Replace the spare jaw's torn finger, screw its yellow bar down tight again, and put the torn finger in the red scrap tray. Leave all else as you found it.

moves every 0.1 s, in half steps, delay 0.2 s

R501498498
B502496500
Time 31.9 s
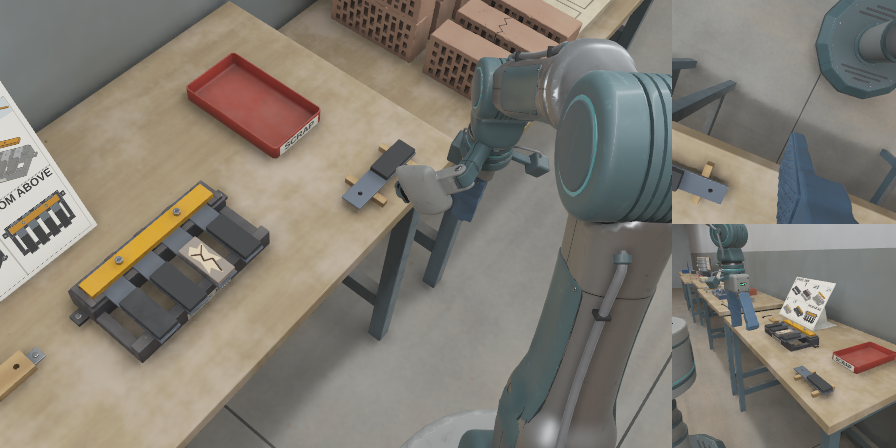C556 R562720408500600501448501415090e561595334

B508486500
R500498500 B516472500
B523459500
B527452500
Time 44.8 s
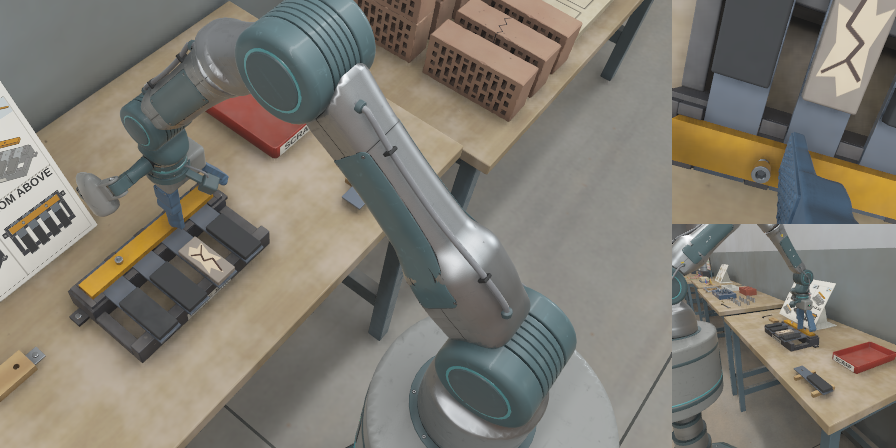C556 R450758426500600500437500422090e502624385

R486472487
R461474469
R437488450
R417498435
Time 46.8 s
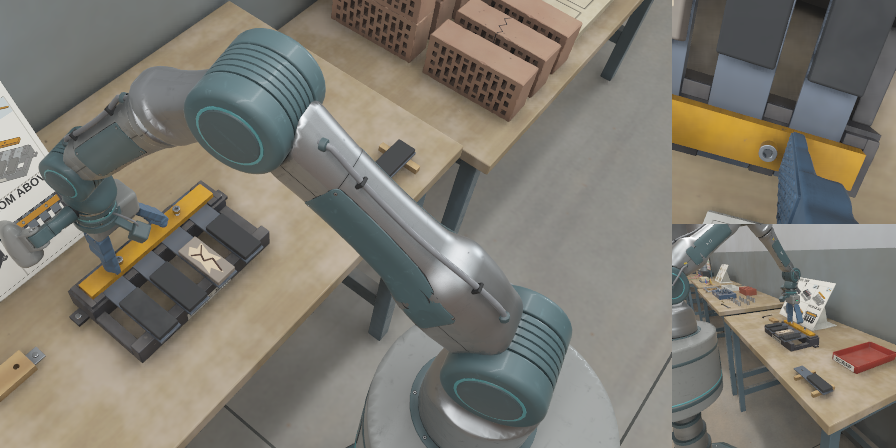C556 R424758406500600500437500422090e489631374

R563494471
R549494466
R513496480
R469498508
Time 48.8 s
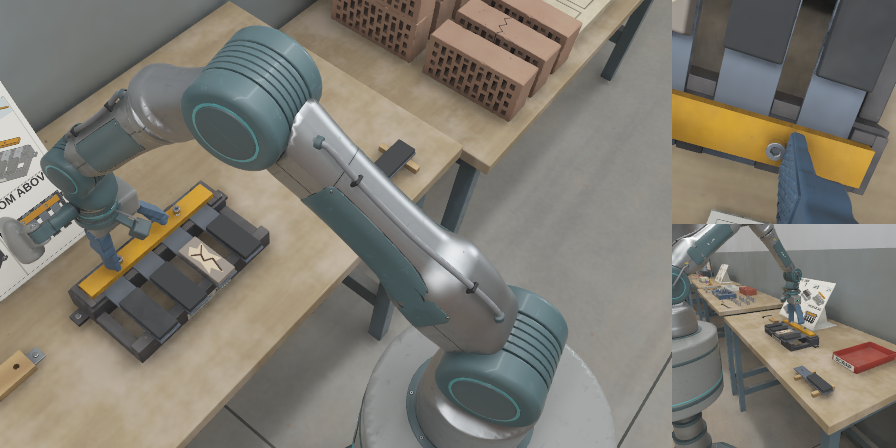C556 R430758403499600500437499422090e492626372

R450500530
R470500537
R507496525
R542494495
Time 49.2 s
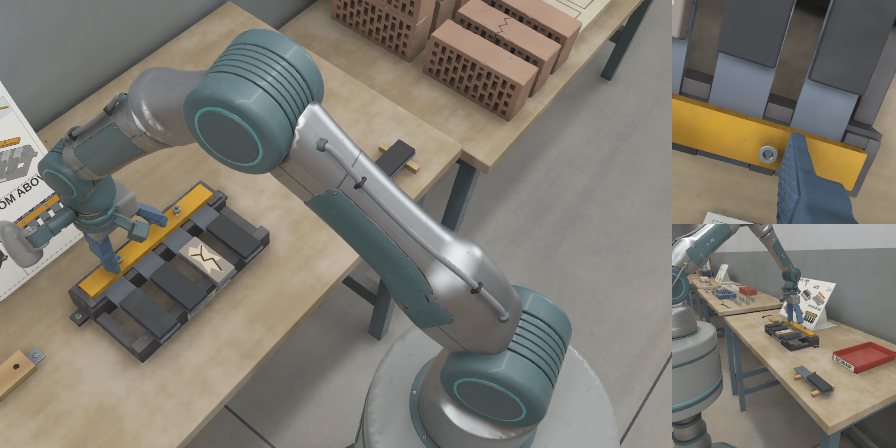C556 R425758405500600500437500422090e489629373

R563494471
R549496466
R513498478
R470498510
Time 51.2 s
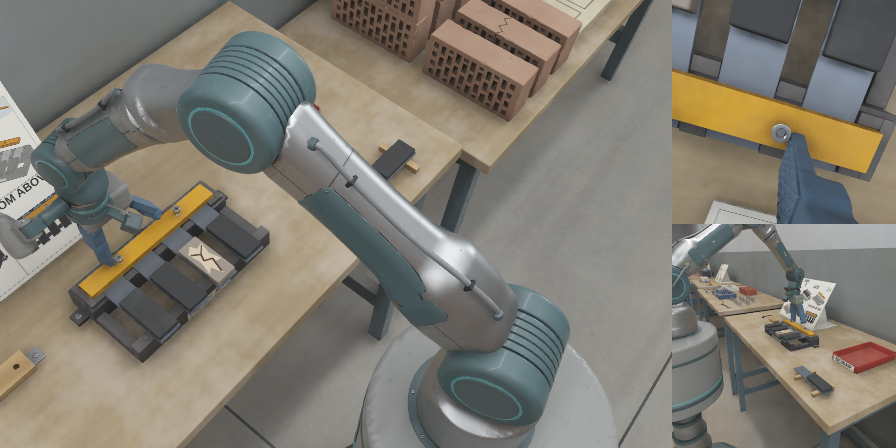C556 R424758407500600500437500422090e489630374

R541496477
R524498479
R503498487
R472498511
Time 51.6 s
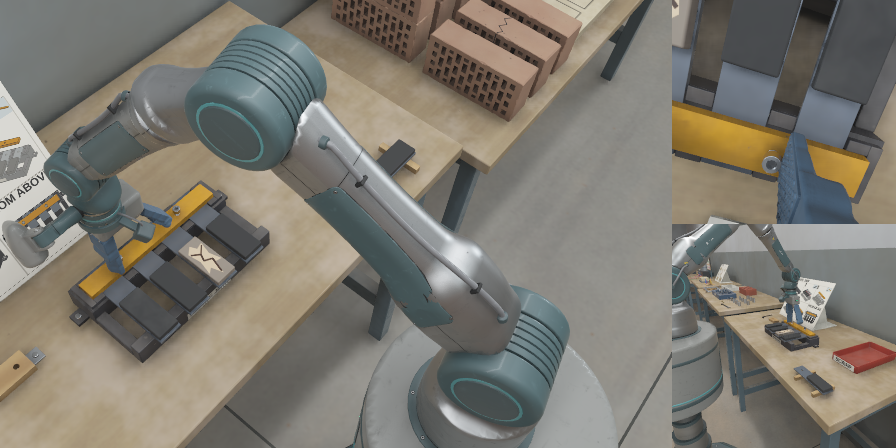C556 R430758403499600500437499422090e492626372

R455498533
R472498534
R499498521
R523496500
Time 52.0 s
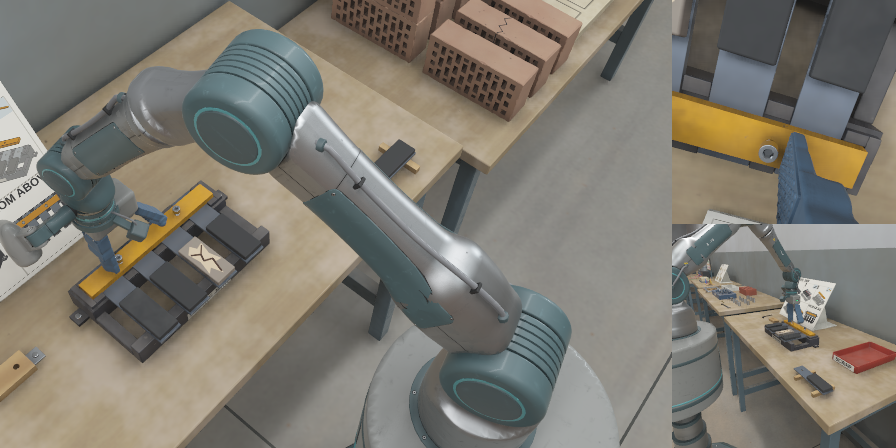C556 R424758406500600500437500422090e488631374

R533496485
R541496477
R540496477
R522498480
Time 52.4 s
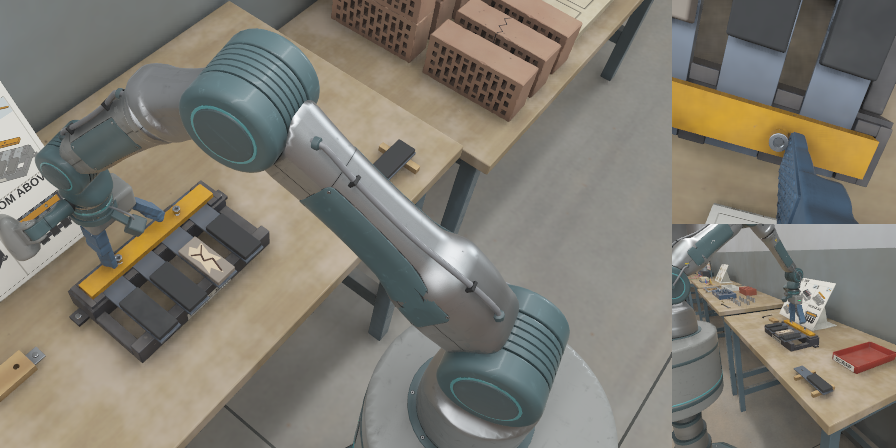C556 R426758406499600500437500422090e490629374

R506498484
R497498490
hold
hold
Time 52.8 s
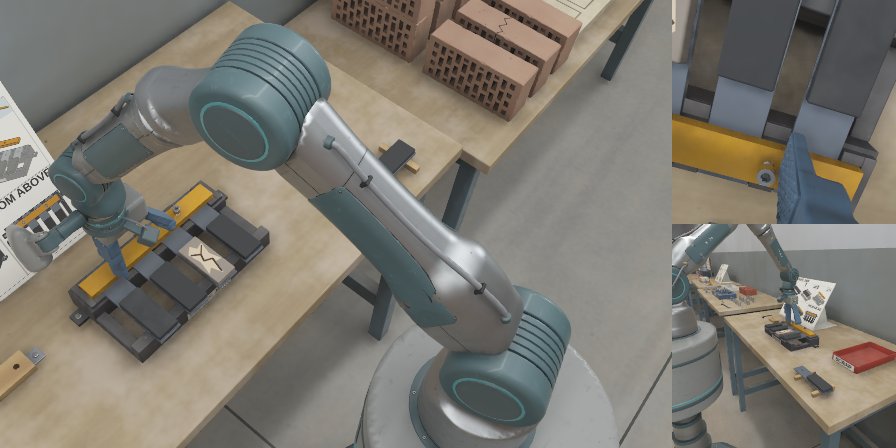C556 R430758402500600500437500422090e491626372

hold
R502478499500498500500
R502462501500494500460
R508466508498470501460
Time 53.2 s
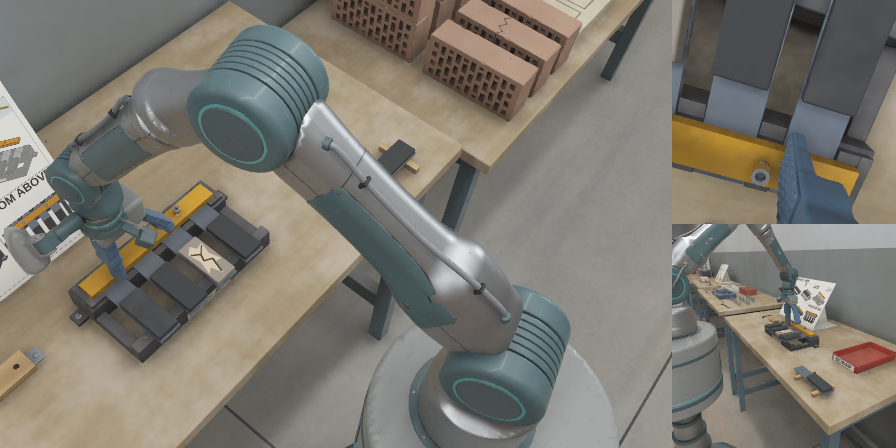C556 R430757401500600500437500422090e492625371

R517484516496444499460
R523494523494426500500
R523496525492420500500
R526498526491418498500
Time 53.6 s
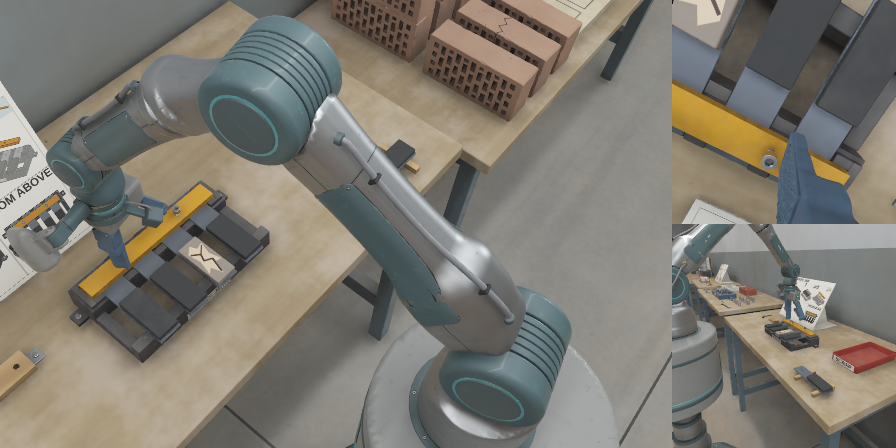C556 R432752403500600498461499408090e494623372

R525498524493416498500
R526498526494416500467
R525498524494416500500
R525498524494420500500
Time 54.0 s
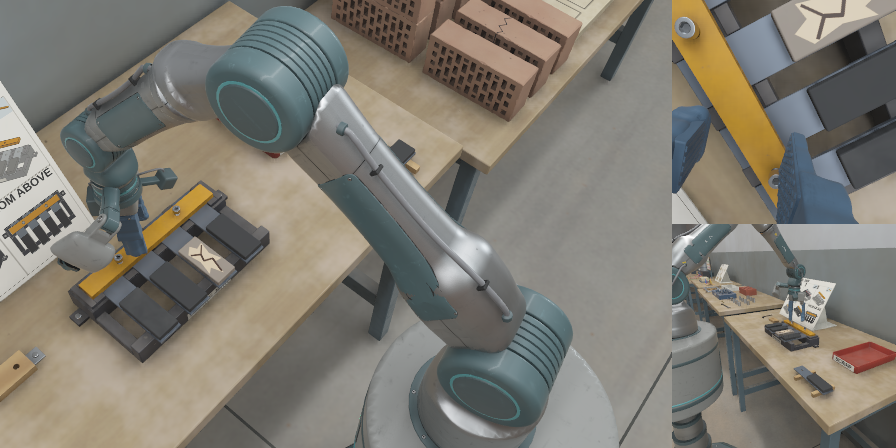C556 R437752410504600494528493404050e496624377

R523498523493426498500
R517498518496442499500
R513500511498460499500
R507498504500480500500
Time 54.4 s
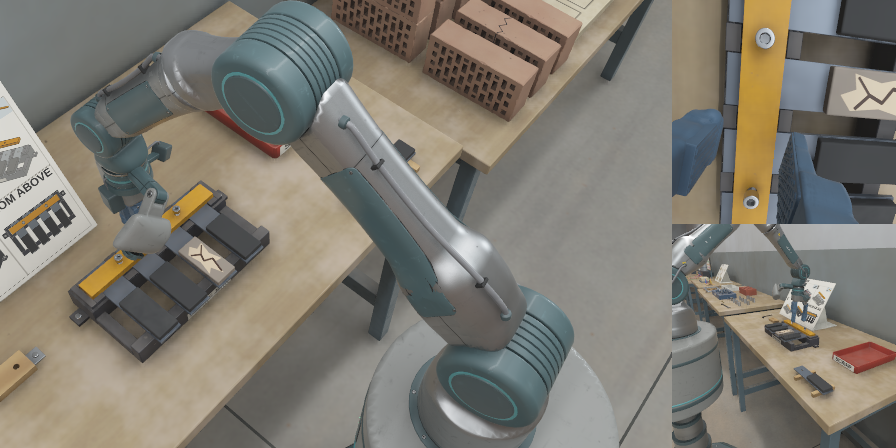C556 R441753415508599493572489431043e496625380

hold
hold
hold
R502520499
R500542500
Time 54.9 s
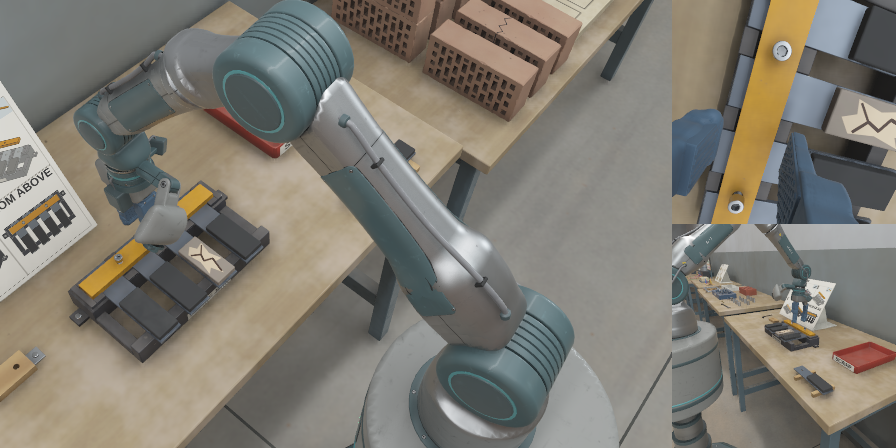C556 R442753415509599493578489438043e497625380

R501546502
R499530502
R500512500
hold
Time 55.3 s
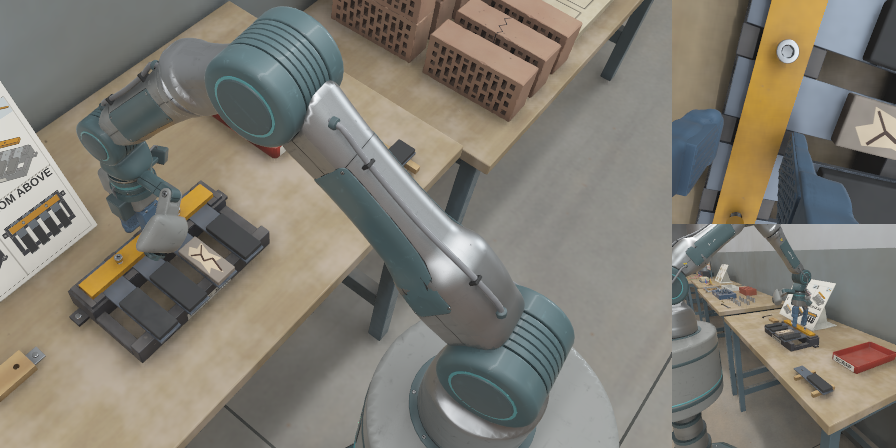C556 R442760416509599493577489438043e493630382

R501500498500500500500
R502498499500500500460
R502498499500500500460
R502496499500500500460
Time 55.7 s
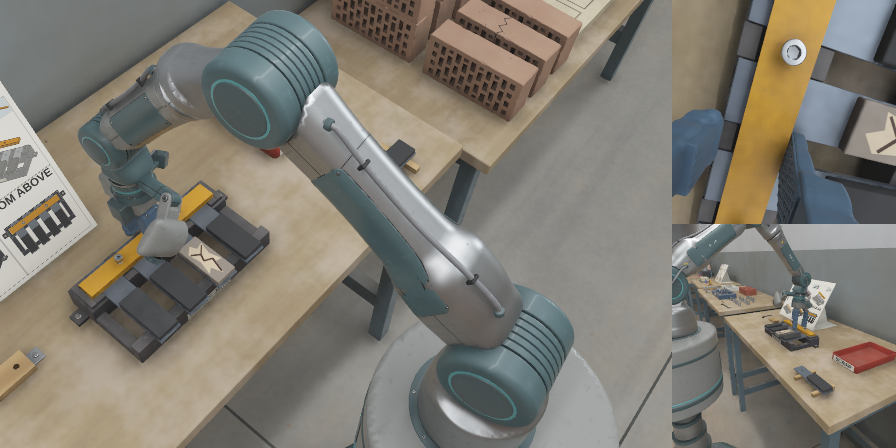C556 R442762416509599493577489438043e493631383

R502498499500500500460
hold
hold
hold
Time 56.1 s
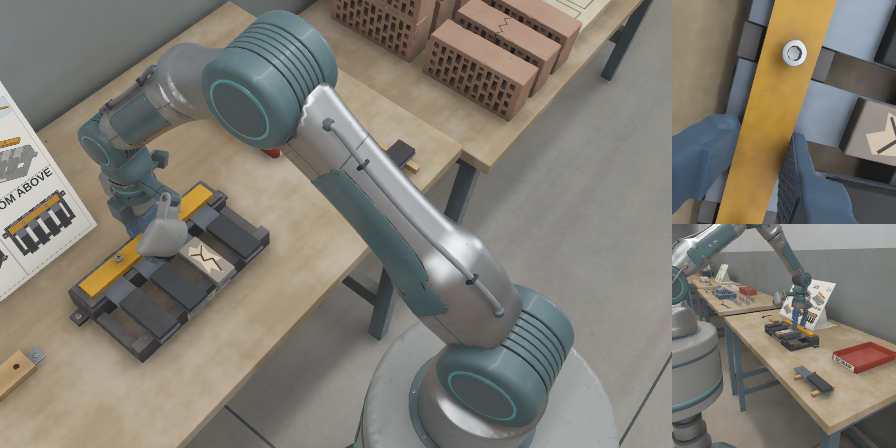C556 R442761416509599493577488438032e493631383

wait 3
R502488499
R502478499
R500462500
R499452498
R495450503
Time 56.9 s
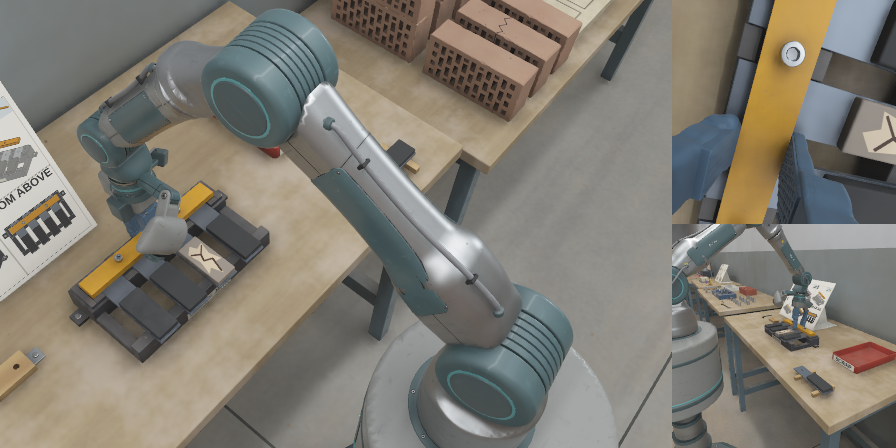C556 R442759416509599493577488438032e494629382

R486460510
R466476528
R447488543
R446500545
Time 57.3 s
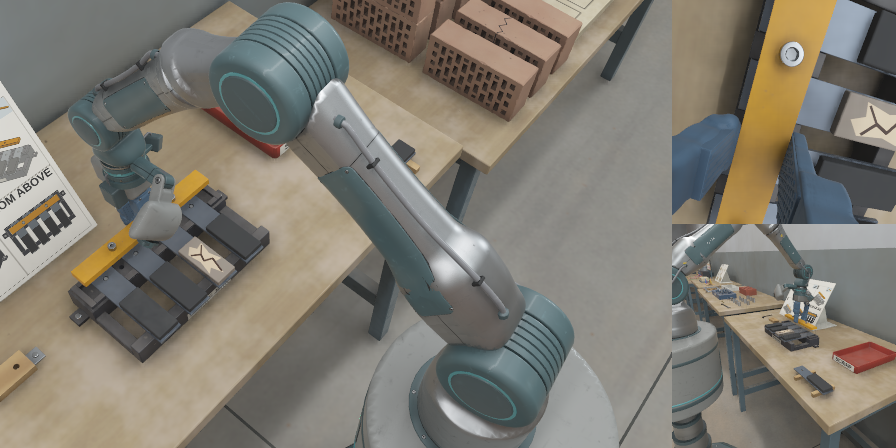C556 R438752418509599493577488438032e495628382

R456512536
R476536519
R489556507
R500564500
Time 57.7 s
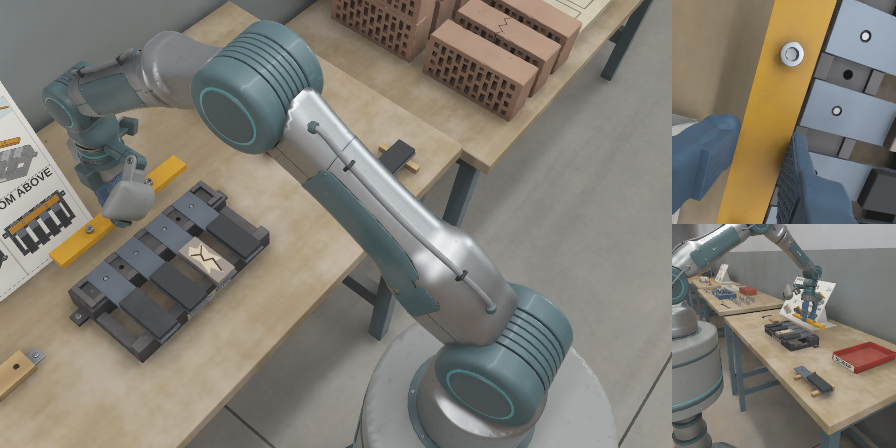C556 R429756426510599492577488438032e489639386

R502556499
R502538499
R502524499
R502514499
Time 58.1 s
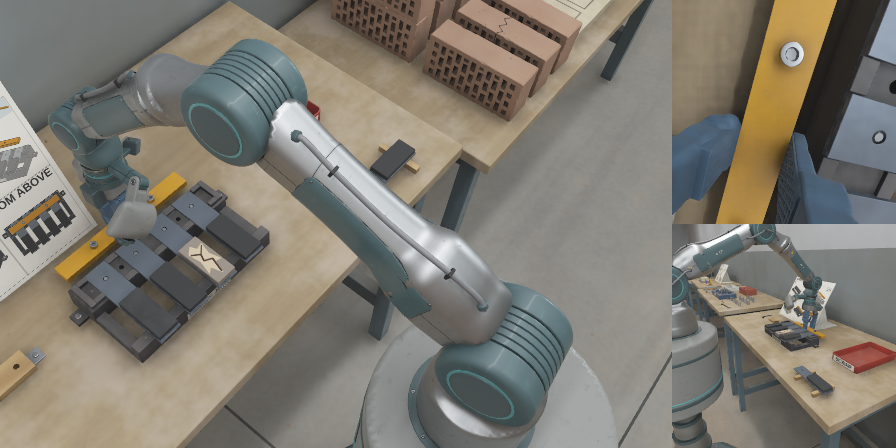C556 R429768426510599493577488438032e486645388

R501512498
R500506500
hold
hold
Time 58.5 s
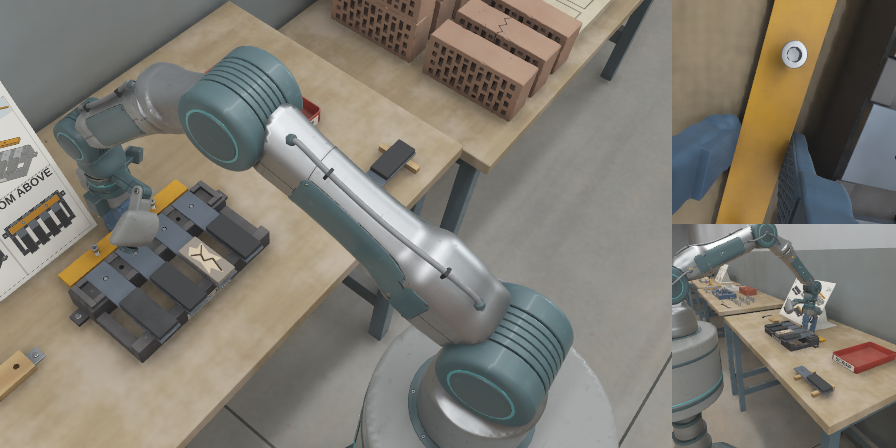C556 R428773427509599493577488438032e485649389

R501492498
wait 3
R502498499500500500510
R502498499500500500506
hold
hold
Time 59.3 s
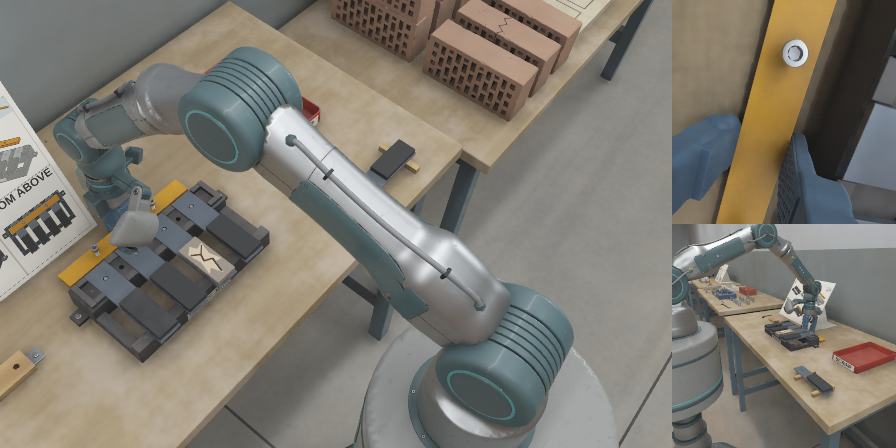C556 R428773426509599493577488438034e485649389

R502492499
R503472497
R505442497
R503410497
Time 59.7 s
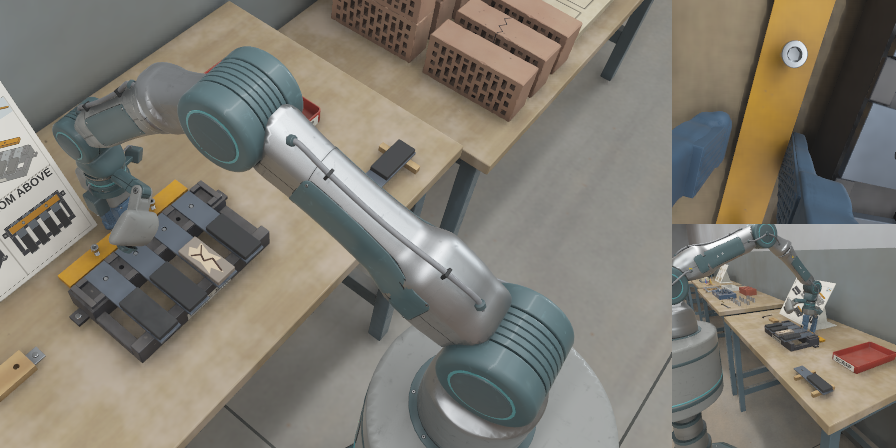C556 R429771426509599493577488438038e485648389

R507404494500508500500
R515428488502526501500
R528460480504548501507
R540484471506570498500
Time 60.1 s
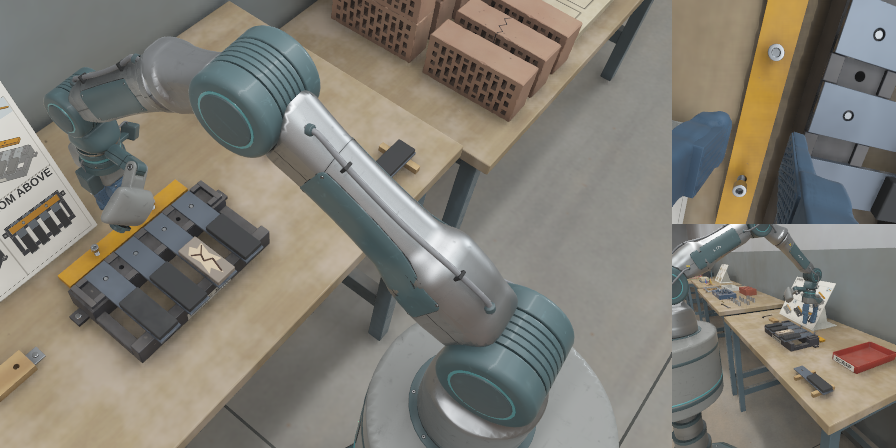C556 R429755426508599493575489434038e489639386

R549494466506582498500
R552498464506588500500
R551498464507588502500
R551498464506588500500
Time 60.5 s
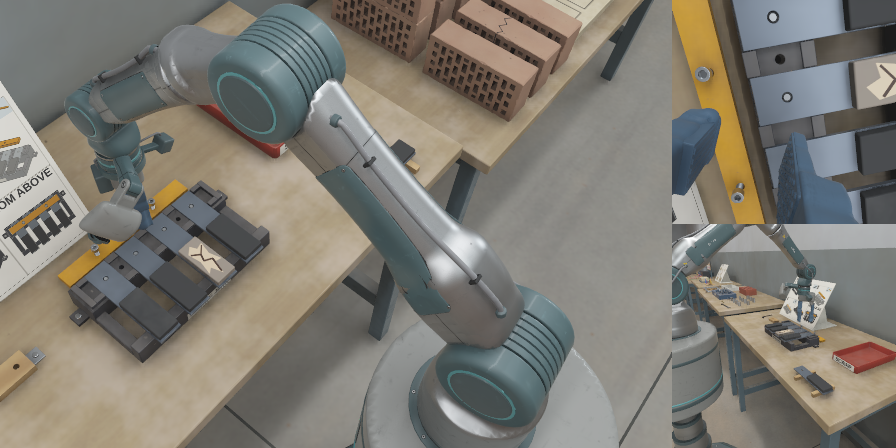C556 R439752419504600494525493403045e497626382

R549498466508588500500
R549498466508586500500
R543498468506576500500
R533498477504556501500
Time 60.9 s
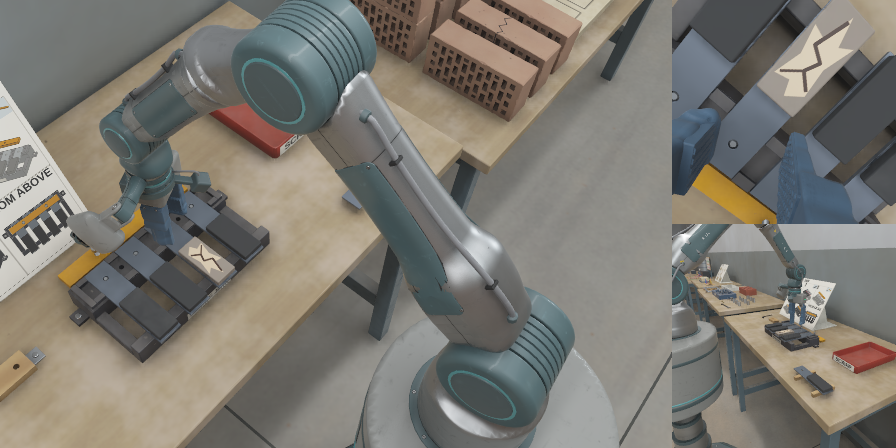C556 R448752413501600498470498405045e501620378

R521498486502536499500
R511500493
R503498497500504500500
hold
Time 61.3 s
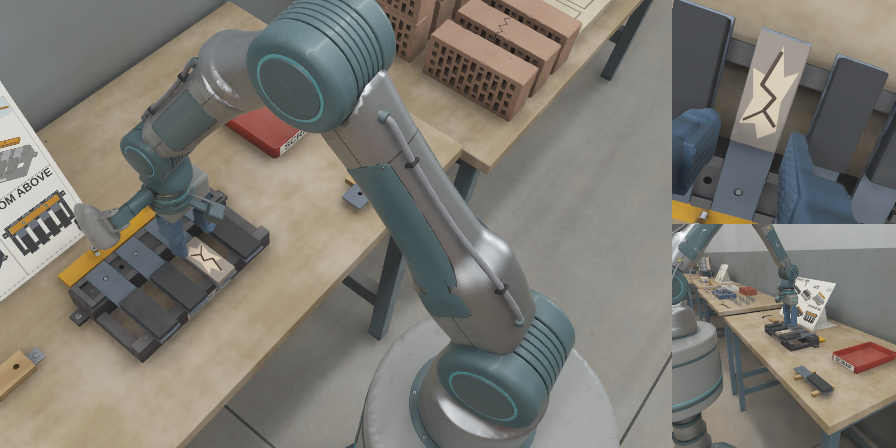C556 R454752409500600500437500422045e505615375

hold
hold
R501522498
R501544498
R502550499
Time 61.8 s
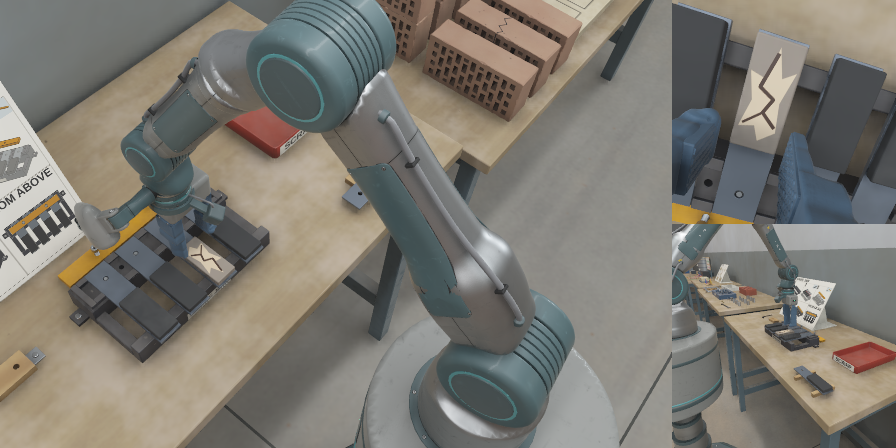C556 R454754409500600500437500422045e504616375

R502536501
R504520501
hold
hold
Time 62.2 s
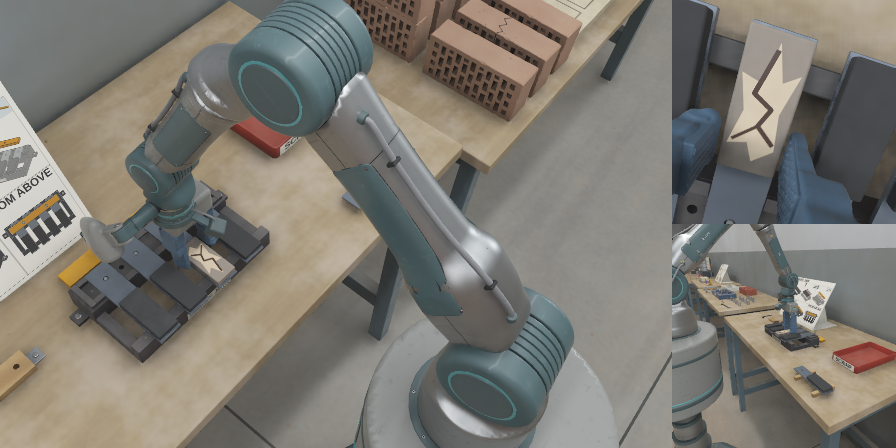C556 R454762409500600500437500422045e501620378

R501496498500500500460
R501498498500500500460
R502498499500500500460
R502498499500500500460
hold
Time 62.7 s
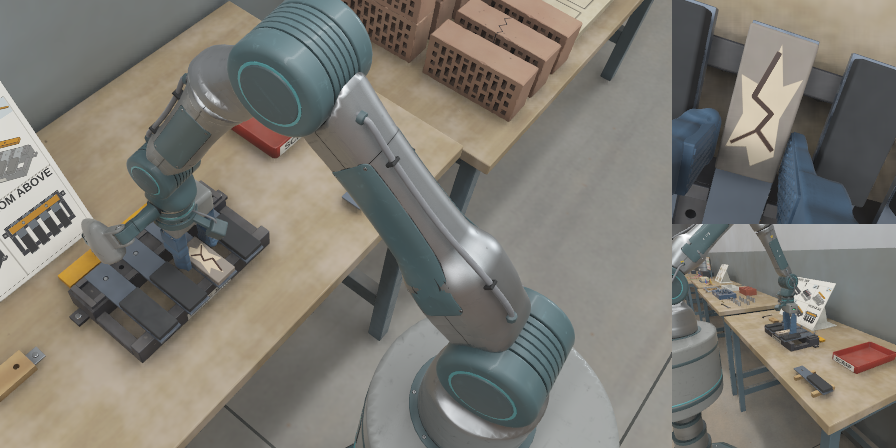C556 R454763409500600500437500422041e500621378

hold
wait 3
R501488498
R501478498
R500464500
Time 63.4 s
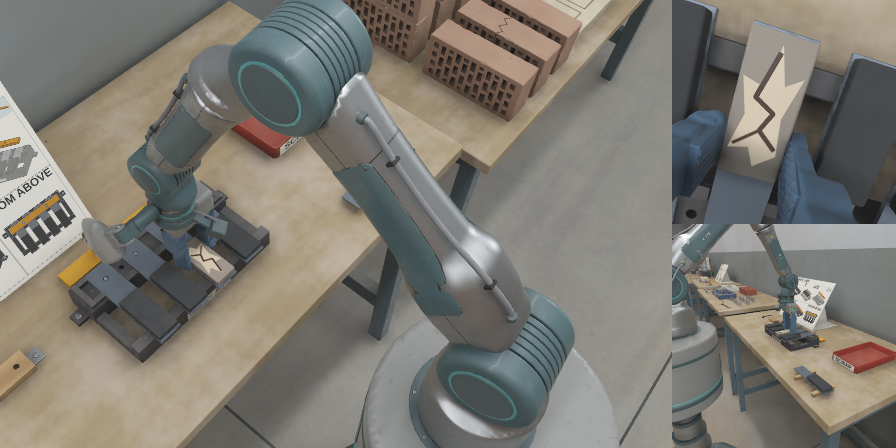C556 R454763409500600500437500422040e501621378

R502458499
R502454508
R508460521
R514472554
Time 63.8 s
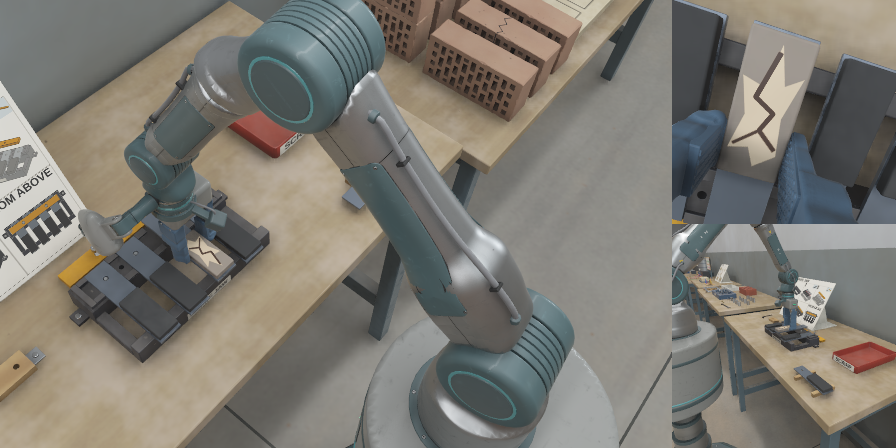C556 R454755409500600500437500422040e504616376

R525488587
R529496610
R531496620
R532494622
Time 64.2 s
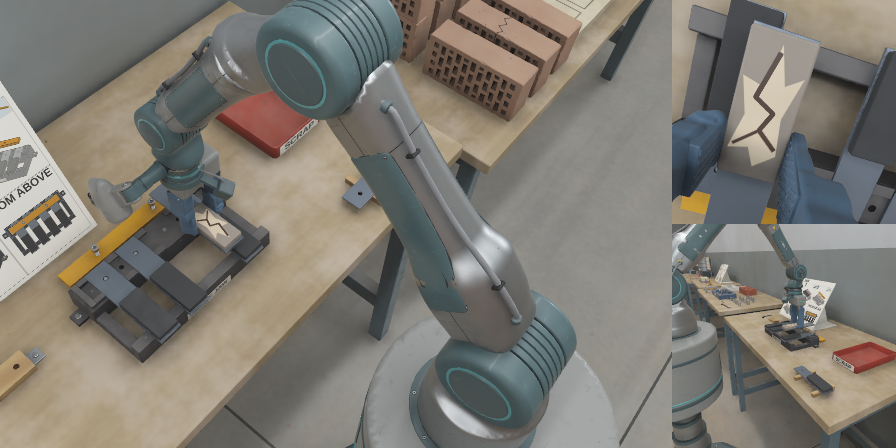C556 R458752425500600499437499422040e508618384

R534496621
R534498621
R532496624
R532496624
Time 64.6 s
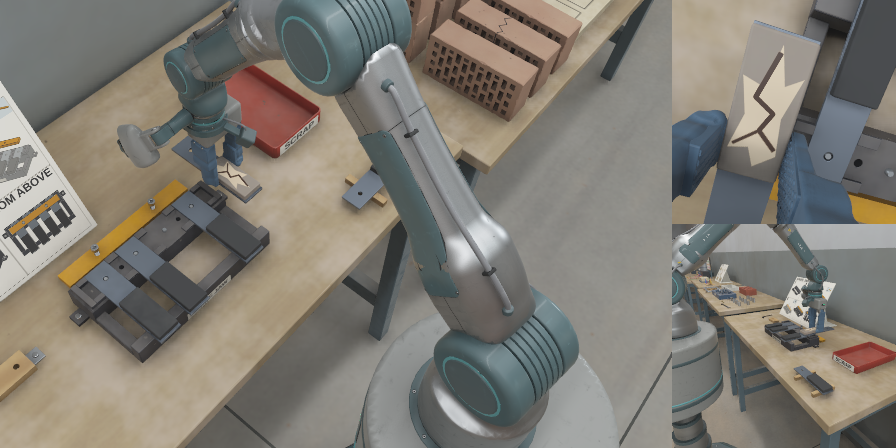C556 R464752448500600499437499422040e511623393

R532496622502502499500
R531496620
R531496618
R528500608
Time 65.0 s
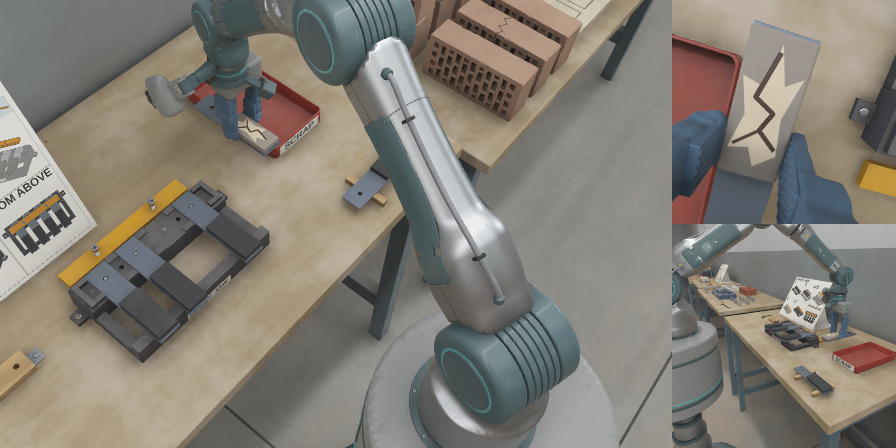C556 R471752477500600499437499423040e515636410

R525502595502500501500
R516506562
R508508531
R502504506
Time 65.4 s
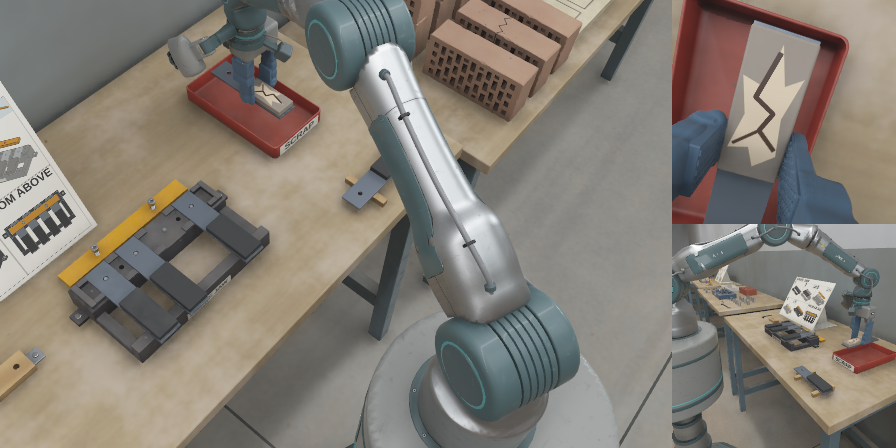C556 R476753496500600499437499423040e517648419

hold
hold
hold
hold
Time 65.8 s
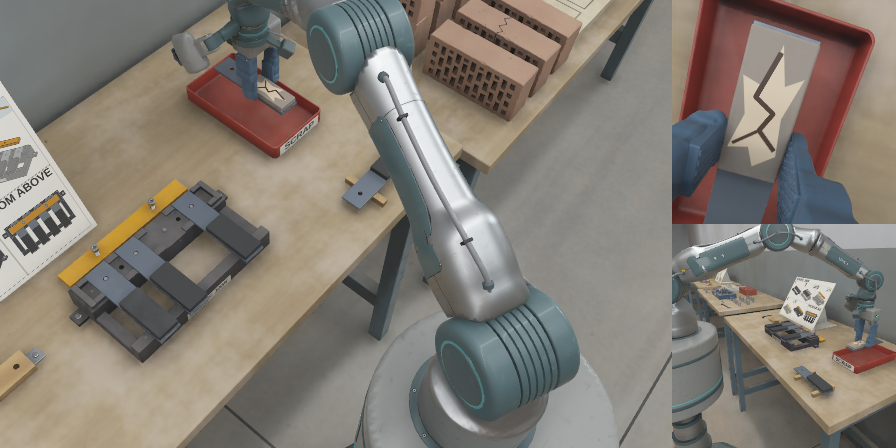C556 R477755498500600499437499423040e518652421

hold
hold
R500494494
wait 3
R501514498
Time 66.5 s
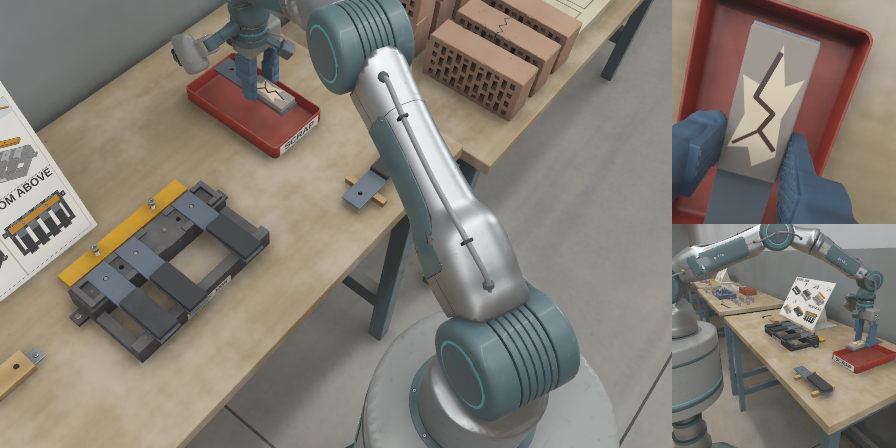C556 R477755498500600499437499423040e518652421

R501534498499498498500
R501552496
R499554498502498499500
R501546496
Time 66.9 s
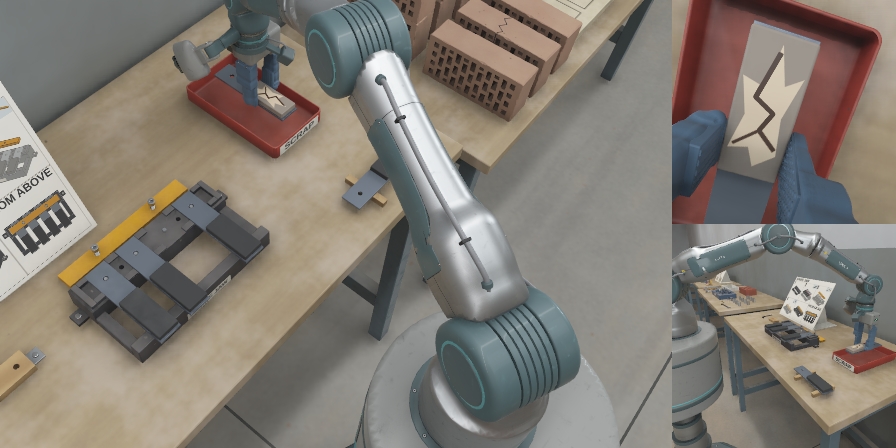C556 R477760498500600499437499422040e517654422

R501532498
R501520498
R501512498
hold
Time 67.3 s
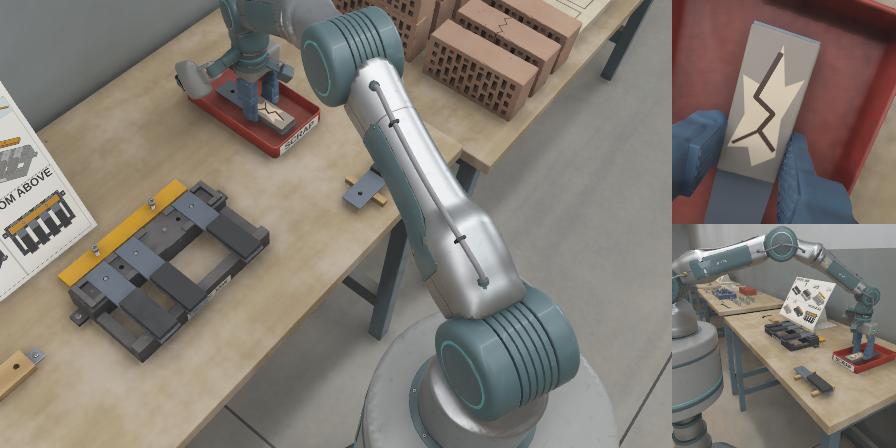C556 R477770498500600499438500422040e516660423

R501498496
hold
hold
R501498498500500500510
R501498498500500500508
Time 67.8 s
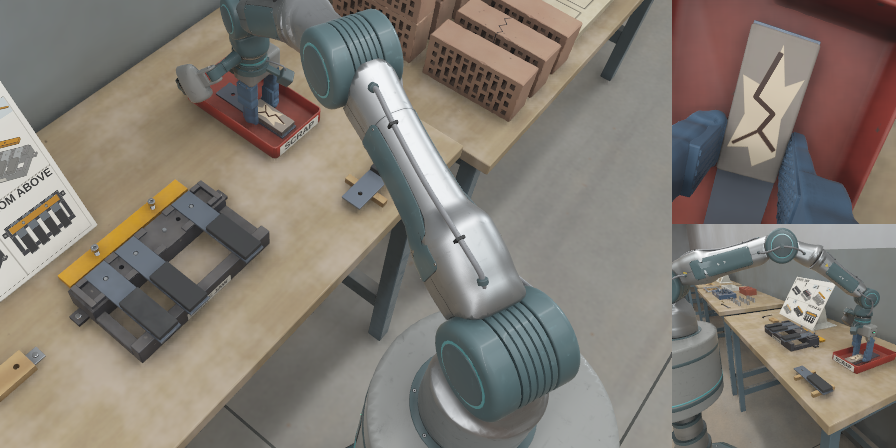C556 R477771498500600500438500422040e516661424

hold
hold
R501494496
R499472496
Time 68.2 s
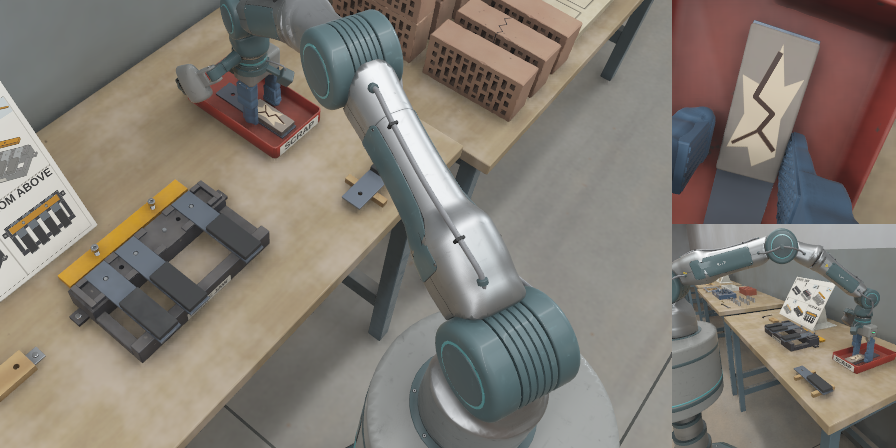C556 R477771498500600499438500422048e516662424

R498444494
R502416491
R512406489500496500500
R536424478500480500500
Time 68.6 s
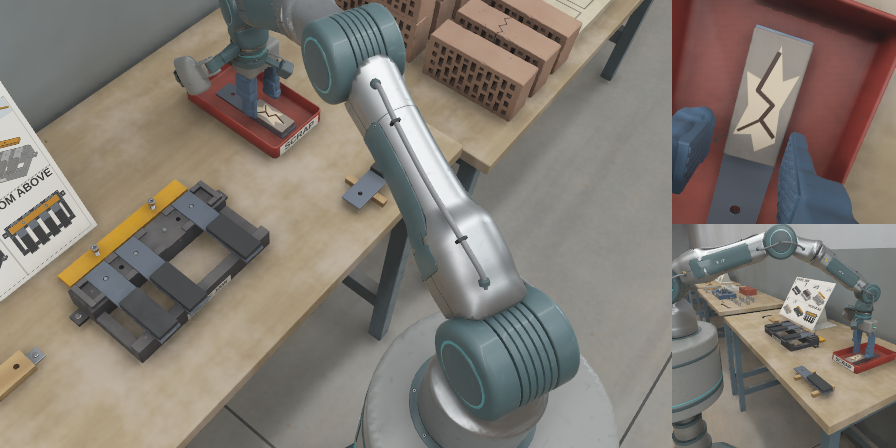C556 R476764498500600500438500422048e516658423

R563454465498458501509
R590480450498440501500
R609490443500430500500
R618496436500424500500
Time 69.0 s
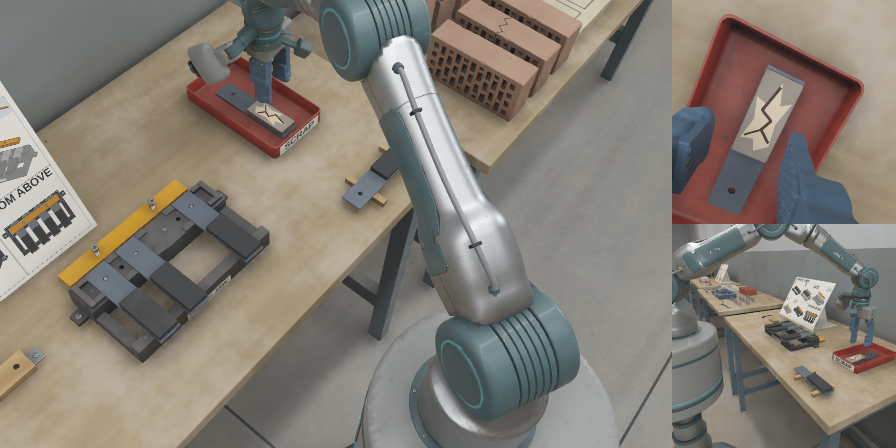C556 R485752493500600500455500411048e521643418

R619496434500422500500
R619498434498424499500
R618496436499424498500
R618498438499424498500
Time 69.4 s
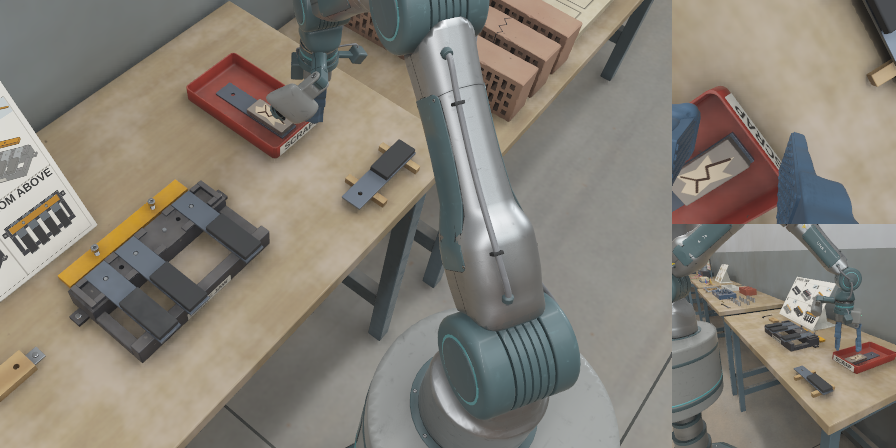C556 R509751480499600501508501400057e533627412

R616498437499426498500
R608500441498432499500
R596504448498442499500
R565510464499460498500
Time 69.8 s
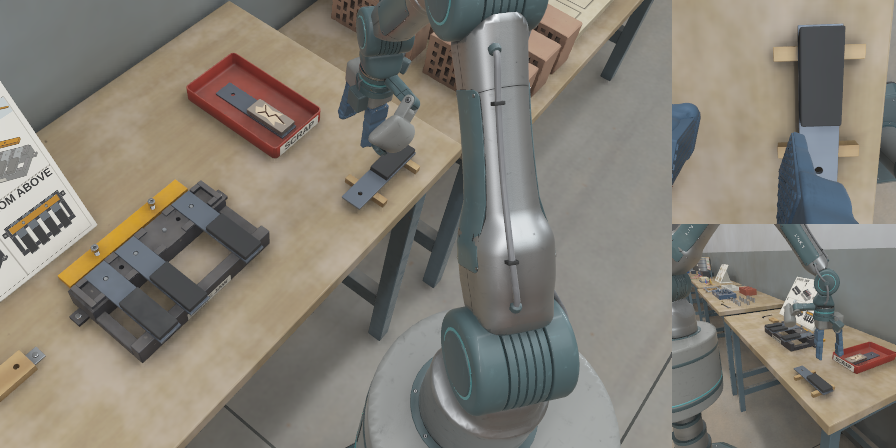C556 R536751466499600501563501422057e549615404

R532512481499478498500
R511508493499490498500
hold
hold
